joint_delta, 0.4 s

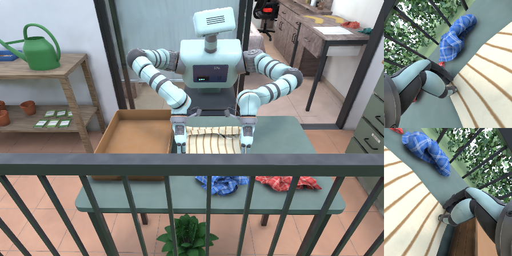R joints 130 51 -111 83 -115 58 -127, 712 -120 833, 1 0 -100, 100 0 1, 16, tips 13 25 105, 18 53 106, 3 54 105. L joints 108 50 -75 81 87 -81 83, 718 113 832, 0 0 -100, -100 1 0, 14, tips 13 -26 104, 18 -53 105, 4 -53 105. Torso joints 82. Base. Camera 1416 -46 1468, -81 -4 -59, -3 100 -2

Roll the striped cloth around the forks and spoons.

R499500499500500500501489t500508498i500493498m500496499 L500499499500500500501486t503472489i499519493m500510496
